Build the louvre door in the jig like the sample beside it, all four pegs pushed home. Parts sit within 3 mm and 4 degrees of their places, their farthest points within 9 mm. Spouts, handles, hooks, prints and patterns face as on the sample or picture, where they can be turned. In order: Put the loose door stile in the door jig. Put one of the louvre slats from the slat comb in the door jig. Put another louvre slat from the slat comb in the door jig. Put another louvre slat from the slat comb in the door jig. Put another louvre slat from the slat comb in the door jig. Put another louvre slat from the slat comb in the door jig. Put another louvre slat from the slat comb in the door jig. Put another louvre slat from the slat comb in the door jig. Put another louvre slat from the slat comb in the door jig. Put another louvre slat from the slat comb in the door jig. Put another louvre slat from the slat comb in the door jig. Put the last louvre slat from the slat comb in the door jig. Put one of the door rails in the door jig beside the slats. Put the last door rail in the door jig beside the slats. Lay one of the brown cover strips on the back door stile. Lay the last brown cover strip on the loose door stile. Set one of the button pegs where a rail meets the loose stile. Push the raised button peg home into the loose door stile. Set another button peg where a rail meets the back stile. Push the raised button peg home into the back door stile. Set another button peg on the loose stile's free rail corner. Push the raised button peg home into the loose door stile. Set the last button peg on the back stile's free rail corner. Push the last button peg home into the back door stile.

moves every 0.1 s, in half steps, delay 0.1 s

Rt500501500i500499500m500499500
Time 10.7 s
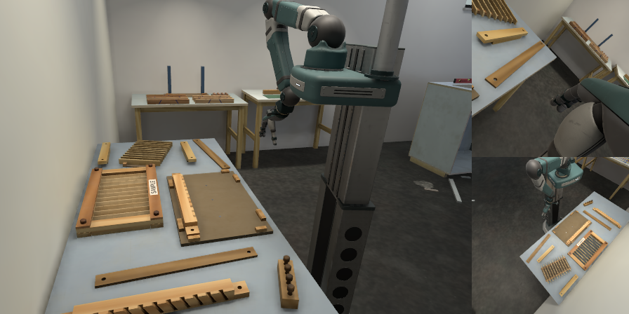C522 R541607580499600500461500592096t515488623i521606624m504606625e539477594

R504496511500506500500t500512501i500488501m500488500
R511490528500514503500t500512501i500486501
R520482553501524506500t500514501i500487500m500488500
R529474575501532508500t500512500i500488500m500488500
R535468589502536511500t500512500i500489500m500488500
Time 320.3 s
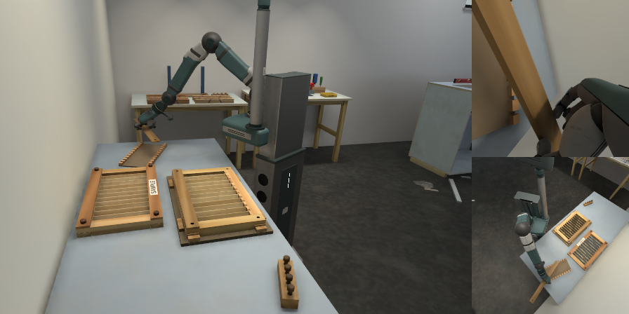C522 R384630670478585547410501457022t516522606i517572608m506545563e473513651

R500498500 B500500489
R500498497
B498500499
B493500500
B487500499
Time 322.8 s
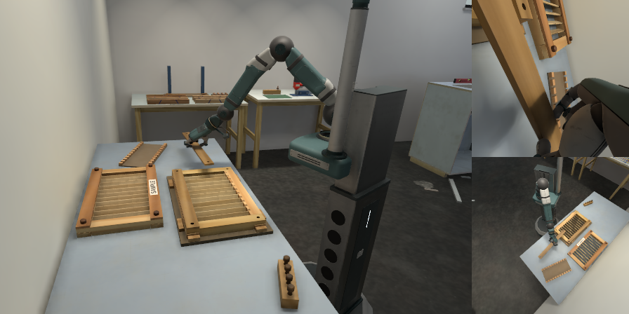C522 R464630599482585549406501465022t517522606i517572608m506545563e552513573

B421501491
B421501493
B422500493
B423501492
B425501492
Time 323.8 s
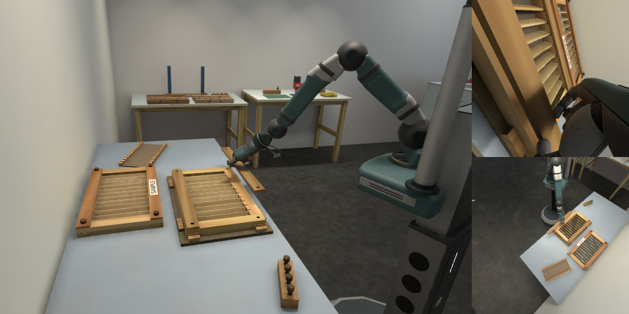C522 R514630548485585550405501470022t517522606i517572608m506545563e600513517

B441500493
B446500495
B450500496
B454500495
B459500496
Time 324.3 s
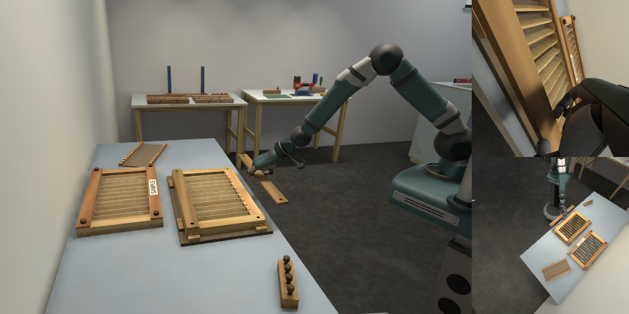C522 R533630527486585550404501472022t517522606i517572608m506545563e617513496

B463500496
B469500496
B474500497
B479500497
B484500498
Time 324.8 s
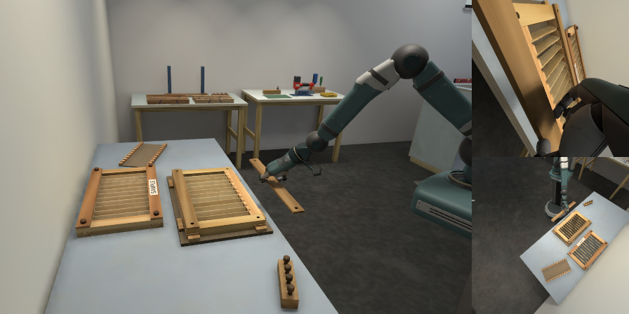C522 R541630517487585550404501473022t517522606i517572608m506545563e626513484

B489500499
hold
hold
hold
hold
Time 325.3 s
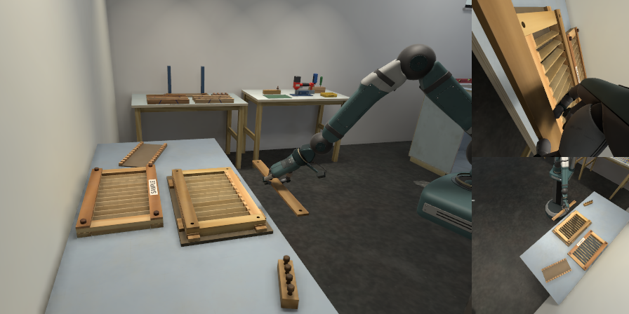C522 R542630516487585550404501473022t517522606i517572608m506545563e628513482

hold
R486504505
R468508509
R452514514
R444516515
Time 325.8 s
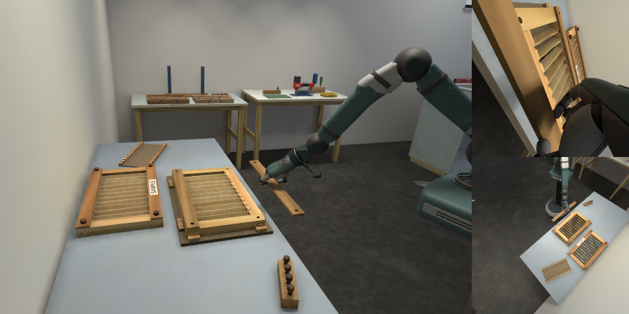C522 R537631517487585550404501473022t517522606i517572608m506545563e625517483

R440516517
R438516516
R438516516502498501500
R438518516
R438518516
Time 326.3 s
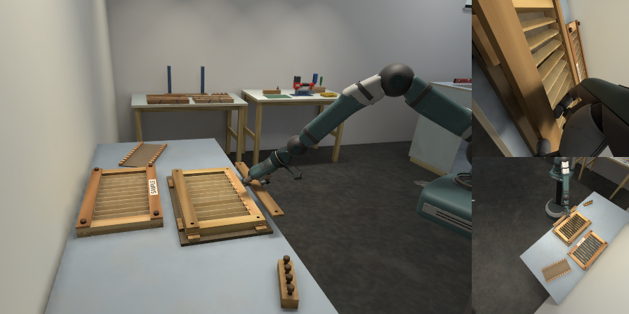C522 R521636522487585550404501472022t517522606i517572608m506545563e617529486

R441516515
R454512511
R470508507
R485502504
hold
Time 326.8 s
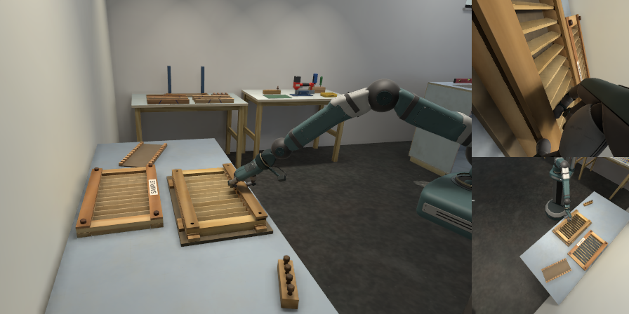C522 R511639525486585550404501472022t517522606i517572608m506545563e612539487

hold
hold
R500508500
R498514499
R500512497
R501504498
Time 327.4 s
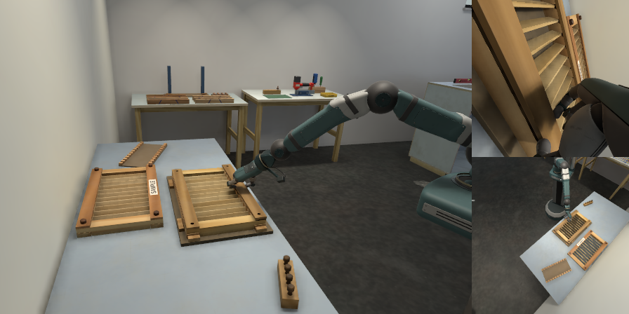C522 R510641524486585550404501472022t517522606i517572608m506545563e611541487

hold
hold
R500500500t501509497i501492497
Rt500503499i500497499
Rt500499500i500501500
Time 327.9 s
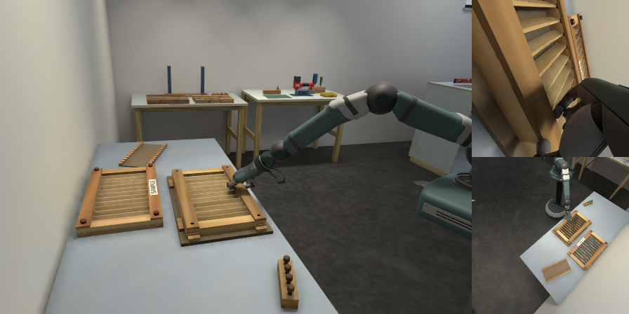C522 R511641524486585550404501472022t517521607i517572608m506545563e611541487

Rt499497500i500503500
Rt499495501i500505500
Rt497494501i499506500m500499505
Rt499497500i499504500m500498507
Rm500498508
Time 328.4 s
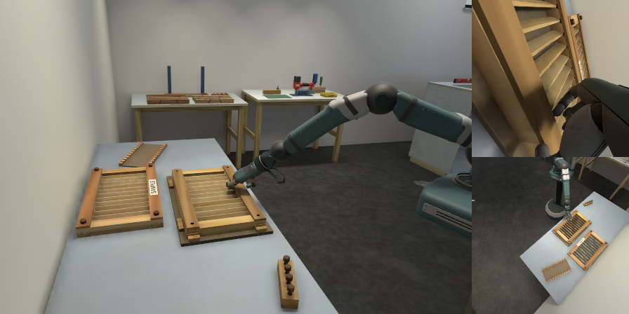C522 R511641524486585550404501472031t515515607i516579608m506543569e611541487

R500498500m500500506
R500488500m500501504
R500474500
R500462500
R500456500m500500501
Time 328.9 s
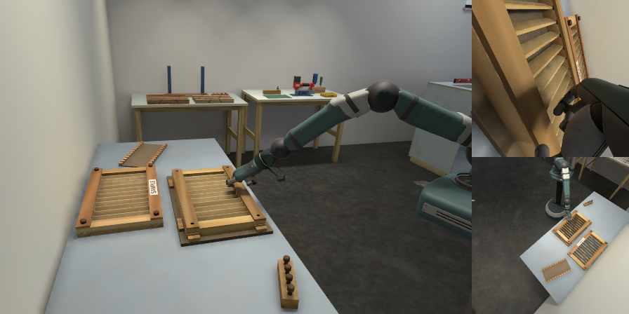C522 R510635524486585550404501472031t516516607i516579608m506544574e612538486

R500462500500500500500
R500474500
R500486500
hold
R502500501
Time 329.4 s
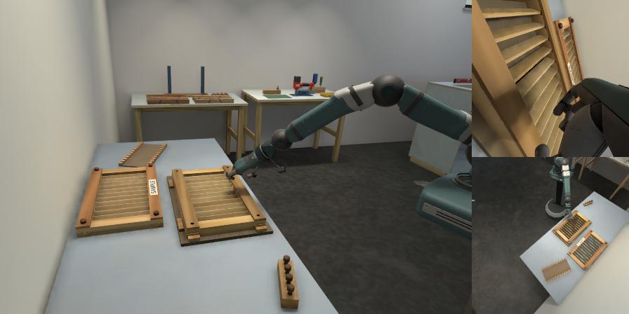C522 R511631524486585550404501472031t516516607i516579608m506544574e614534486

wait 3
Rt501499501i500501502m500500501
Rt502496508i501506510m499501511
Rt503487515i503516516m499509532
Rt498479515i503523513m499538546
Rt496479508i505518506m501559537
Rt500486501m501552517
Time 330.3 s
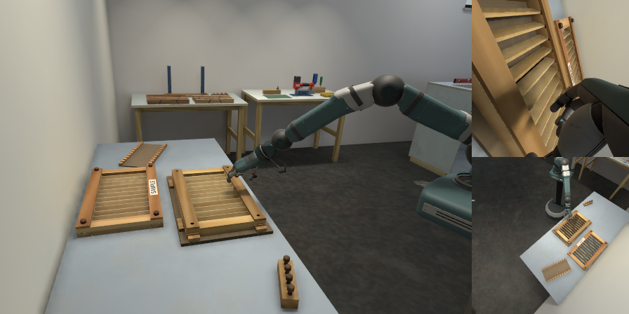C522 R511631524486585550404501472081t515495624i519604625m505577623e614534486

Rt500494499i505502500
Rt500497499m501510499
hold
hold
R501500496t500502501i500498501m500499500
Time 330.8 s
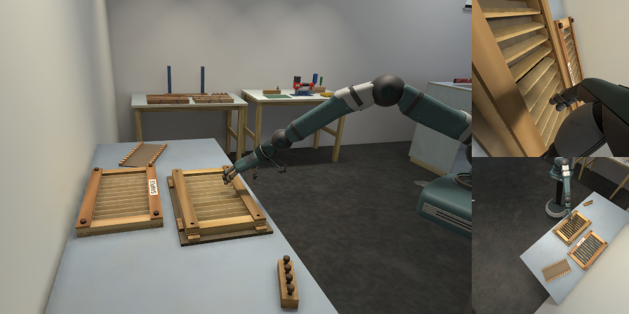C522 R511631524486585550404501472096t515488623i524606624m507606625e614534486

R503498482497500500500t500517501i500485501m500488500
R509498462494500501500t500516501
R516498436492500501500t500512501i500489500m500488500
R521500413488498499500t500505500i500490499m500488500
R522498399486498499500t500502499i500489500m500488500
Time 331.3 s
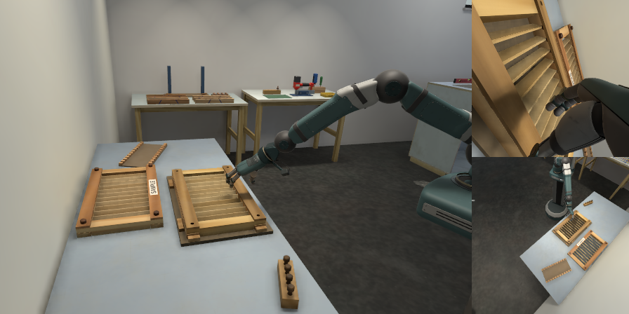C522 R513631512486588546404499471069t515505627i524588625m507590625e615529481

R523498394486498499500t500500498i500488500m500488500
R524500393486498499500t500507499i500488500m500488500
R525498391484498498500t500509499i500488500m500488500
R523498390484498498500t500510500i500495500m500489500
R523500390485498496500t500511500i500495500m500495500
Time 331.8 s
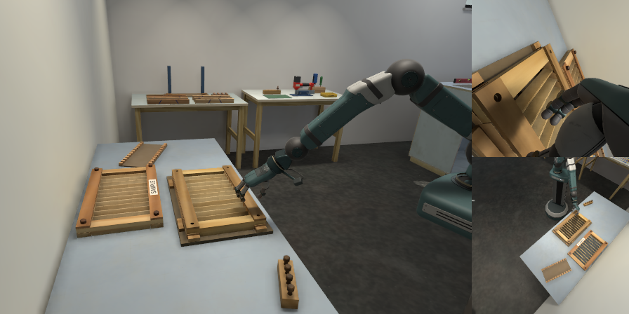C522 R520630482486593533405496470041t515515625i524571625m507570625e618522471

R523500390485496496500t500511500m500496500
R523500390485496496500t500500499i500499500m500499500
R523498390485496496500t500504499i499496499m500495499
R523500390486496495500t500504500i500499500m500499500
R523500390486496495500t500504500
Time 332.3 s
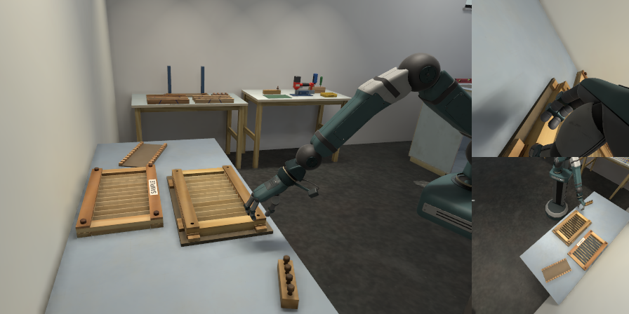C522 R526631454488597521405496468028t515523624i524567625m507566625e620518460

R523498390486496495500t500504500
R525498388486496495500t500505499i500497499m500498499
R525500388488496493500t500502500i500501500m500501500
R525500388488496493500t500503500i500498500m500498500
R523500390488496493500t500499501i500502501m500502501
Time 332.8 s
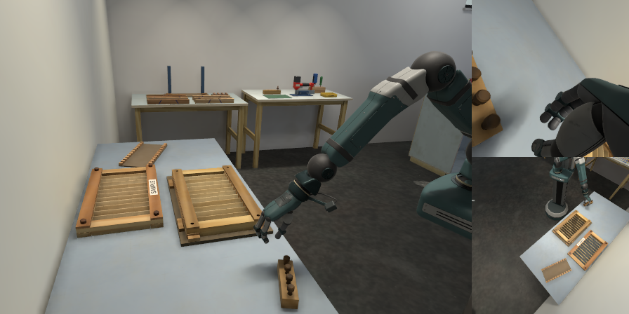C522 R532631429492599511406497465025t515527624i524566625m507566625e623517449

R523500390488496493500i500501500m500501500
R523500390489496492500
R521498396490496493500
R522500409492496494500
R518500430494498495500
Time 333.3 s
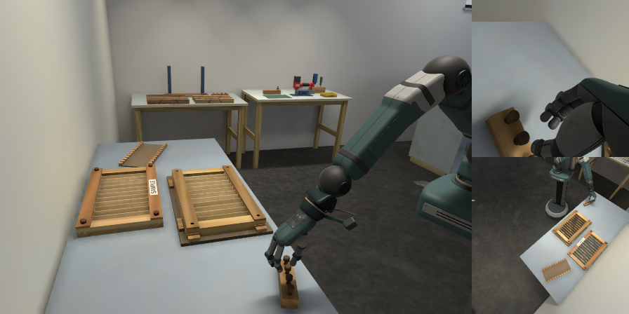C522 R537631403498600502407499462026t515526625i524567625m507567625e624518438

R511500453495500496500
R504498478
R502498491
hold
hold
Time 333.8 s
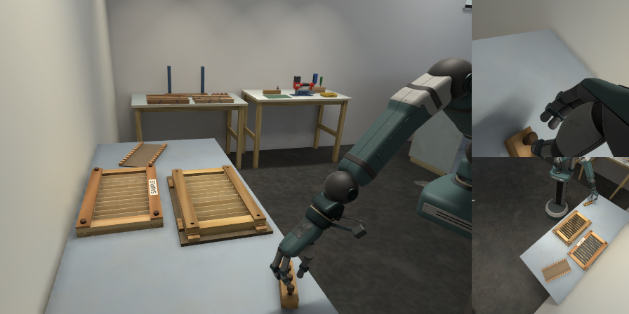C522 R539630396500600500407500462027t515526625i524567625m507567625e625519436

R502512501
R503524502
R502530501
R500528500
R500524500
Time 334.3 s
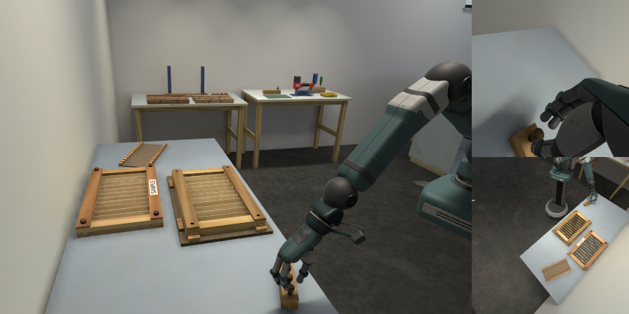C522 R539636396500600500408500462027t515526625i524567625m507567625e623522435

R502520501
hold
R502504501
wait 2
Rt500506500i500496500m500495500
hold
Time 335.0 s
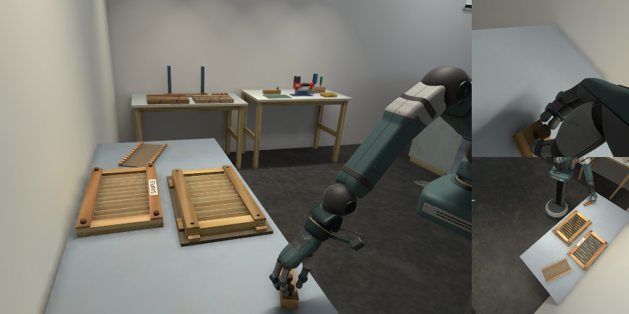C522 R539638397500600500407500462026t515526625i524567625m507567625e622523435

Rt500506500i500495500m500495500
Rt500505500i500495500m500495500
Rt500505500i500495500m500495500
Rt499500500i500495500m500495500
Rt500504498i499499499m500499499
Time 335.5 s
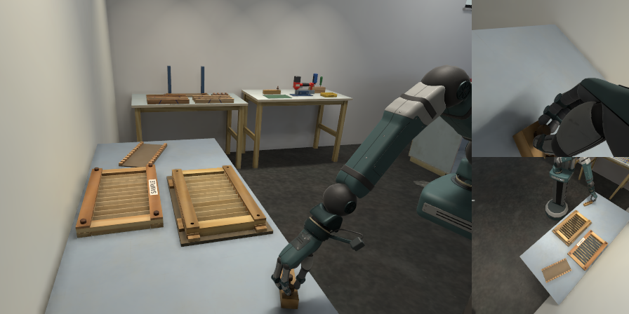C522 R539638397500600500407500462012t515533625i524560626m507560626e622523435

Rt501512496i499497499m499496498
Rt502519494i499495498m499494497
Rt502519493i499492497m499492496
R500496500t501517494i498491497m500491496
R500484500
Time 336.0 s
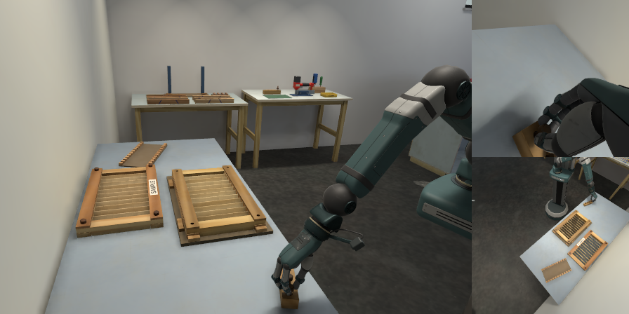C522 R539638397500600500407500462009t516536624i524560625m506560625e622523435

R500470500
R500450500
R500434503
R496434522500504500500
R492446547500508500500
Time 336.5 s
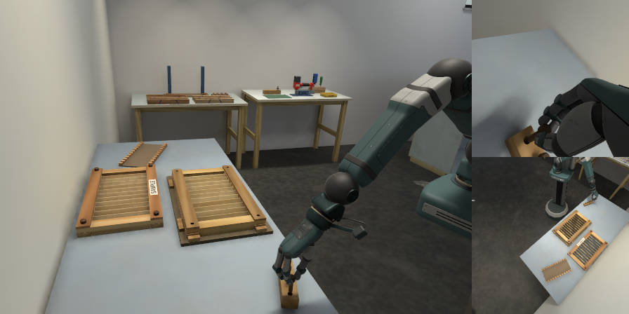C522 R539627397500600500407500462009t516536624i524560625m506560625e627516437

R486470578500514500500
R483488602500518500500
R479498614500520500500
R479500617501520498500
R479500617500522500500
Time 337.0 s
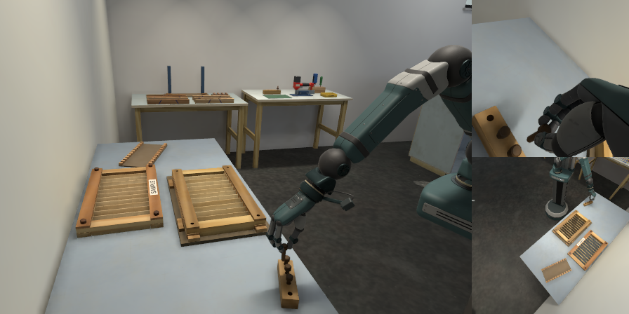C522 R535622419500600500403500476009t516536624i524560625m506560625e627512448

R481500618500522500500
R479500620500522500500
R479498620500520500500
R479500620502520501500
R481500618500520500500
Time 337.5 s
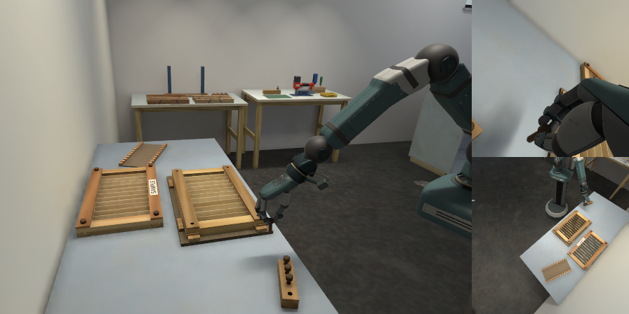C522 R530622448500600500400500495009t516536624i524560625m506560625e625512459

R481500611500520500500
R484500601500516500500
R488500576500512500500
R491498551500508500500
R498498526
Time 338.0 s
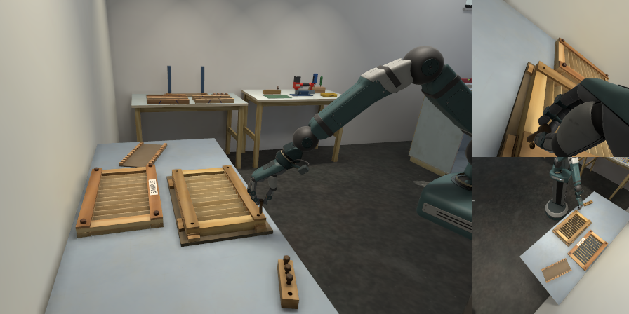C522 R526622472500600500400500509009t516536624i524560625m506560625e623515467

R500500510
R500500503502500501500t500516495
hold
R502500501
R502502501
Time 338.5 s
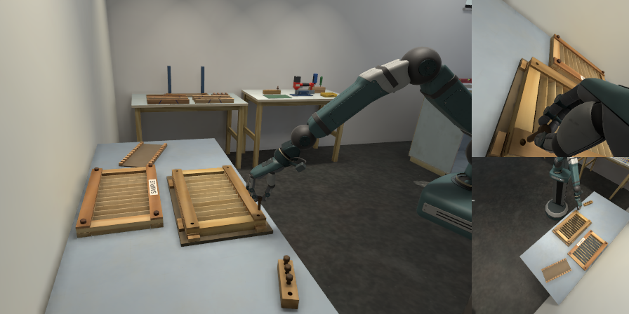C522 R525622474500600500401500510009t515536624i524560625m506560625e623515468

R503512500500500503500
R501524498501498506500
R501526498502498507500
R501524498
R502518501500500503500
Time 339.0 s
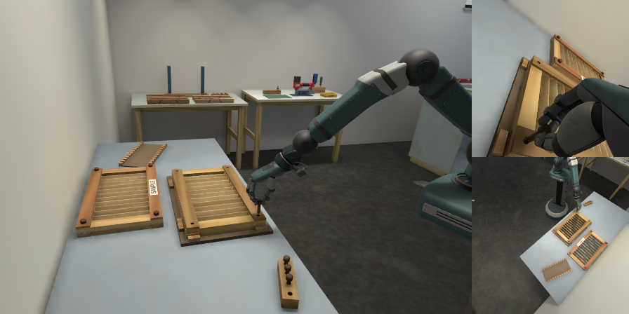C522 R525626474496600501400496509009t515536624i524560625m506560625e622516468

R500514500
R500508500
hold
hold
hold
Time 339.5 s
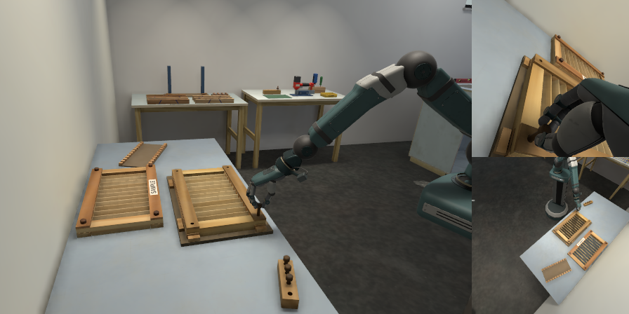C522 R525628474495600501401495509009t515536624i524559625m506560625e621517468

R502508501t502523491i498489496m499487494
R500514503500502497500t502524489i498488495
R502516501t502525489m499486493
R502516501i498488495
hold
hold
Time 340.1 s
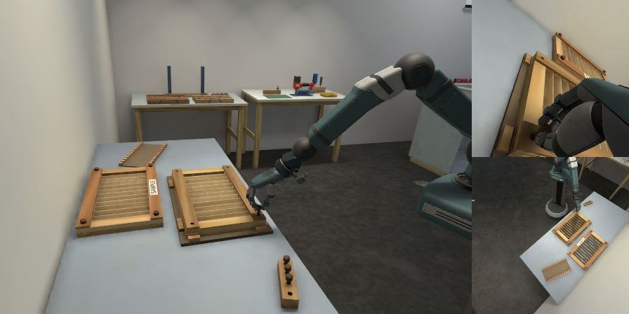C522 R526631474496600501401496510008t515536624i524559625m505559625e620519468

hold
Rt501512496i499494498m500493497
Rt500499500i499500500m500499500
Rt500498500i500502500m500502500
Rt500497500i500504500m500504500
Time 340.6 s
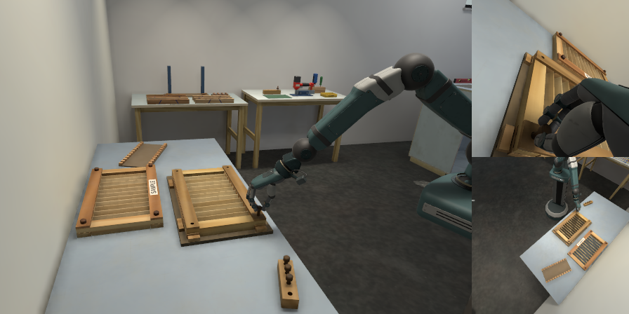C522 R526631474496600501401496510013t515533624i524561625m505561625e620519468

Rt500493500i500508500m500508500
Rt500492500i500509500m501508500
R500500500500500500500t500495500i500504500m501504500
hold
R500490500m500499500
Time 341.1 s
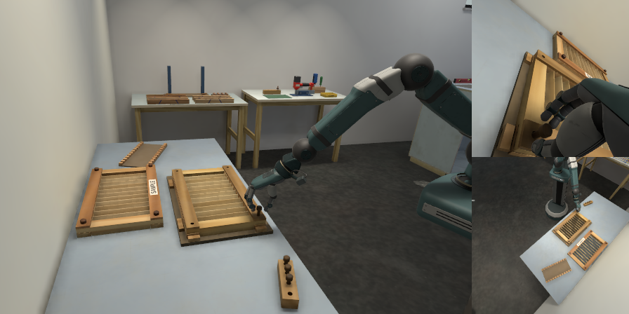C522 R526631474497600501401497510027t515527624i524568625m506568625e620519468

R500472500
R490466500500500497500
R473472502499500494500
R466492502
R473508502500500497500
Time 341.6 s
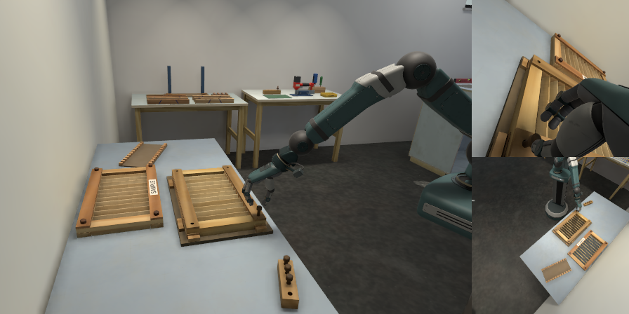C522 R521626474499600500400499510026t515526624i524568625m506568625e620519468

R487520500
R496524502
R500530500
R502534501
R502532501
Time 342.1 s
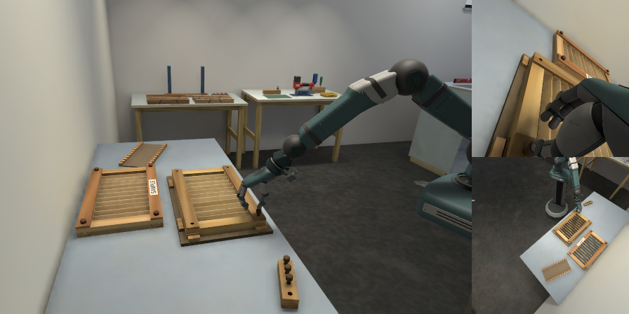C522 R520632474500600500400500510026t515527624i524568625m506568625e617523468

R502530501
R502524501
Rt500499501
hold
hold
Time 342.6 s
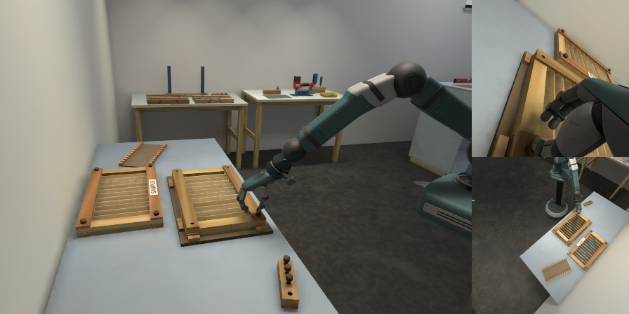C522 R520633474500600500400500510026t515527624i524568625m506568625e616524469

R502508501500500500500
R502494497t500498501
R506484482499498502500
R513476460500494503500
R522484431502488501500
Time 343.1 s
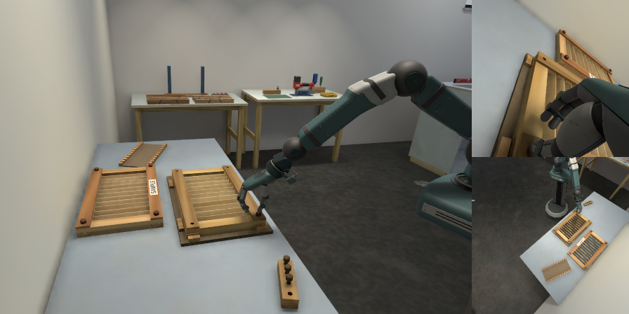C522 R521630471500600500400500508027t515526625i524568625m506568625e618522467

R526494409500484500500t500501499
R530502397500482500500
R530500395500482500500
R531502393500480500500
R531502393500480500500
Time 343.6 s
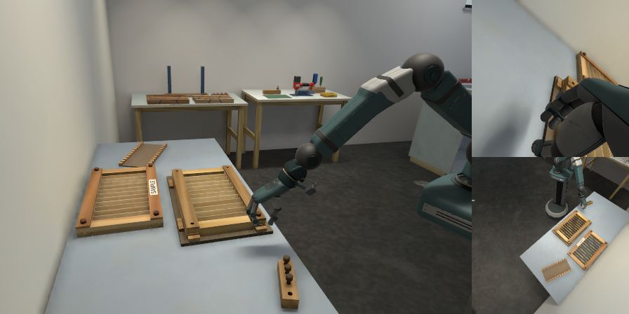C522 R529630443500600500400500490026t515527624i524568625m506568625e621517457

R531502393500482500500
R531502393498482499500
R529502392500480500500
R530502395500480500500
R529502402500482500500
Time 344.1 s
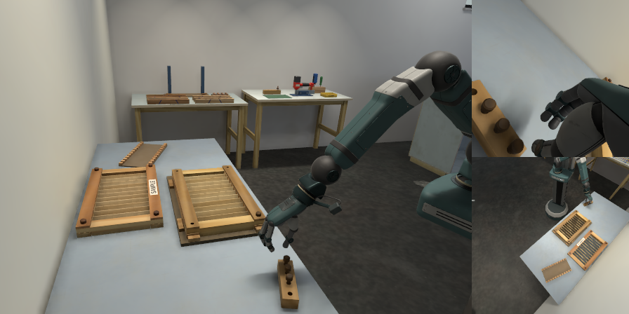C522 R536631417500600500404500474026t515527624i524568625m506568625e624516446

R525500414498484499500
R520502435498488499500
R513500457
R507500478500496500500
hold
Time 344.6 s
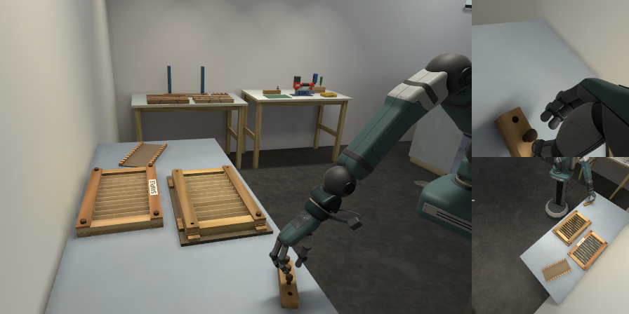C522 R540631405500600500406500467026t515527624i524568625m506568625e625516440

R501500498500500500500
hold
R500502500
R500512500
R499524502
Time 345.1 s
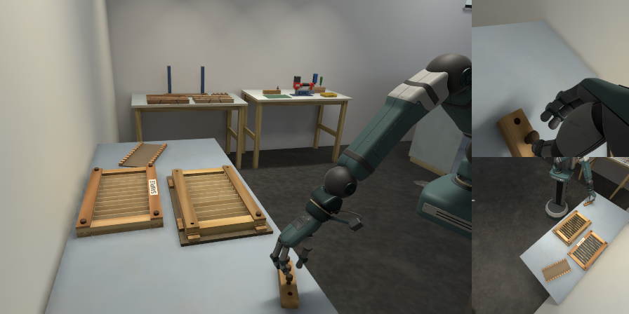C522 R540632405500600500406500466026t515527624i524568625m506568625e625517439

R499528502
R499528502
R500524500
R500520500
R500510500
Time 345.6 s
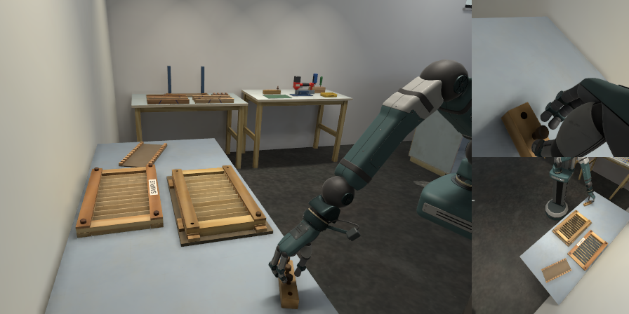C522 R540638405500600500406500466026t515527624i524568625m506568625e622521438

hold
hold
Rt500504500i500497500m500496500
hold
Ri500497500m500495500
Rt500503500i500497500m500495500
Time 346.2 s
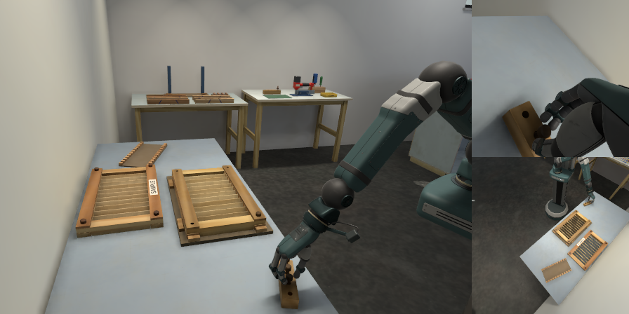C522 R540639405500600500406500466020t515530624i524565625m506564625e622521438

Rt500503500i500497500m500495500
Ri500497500m500495500
Rt500503500i500497500m500495500
Rt500498501i500497501m500501500
Rt500498500i500497500
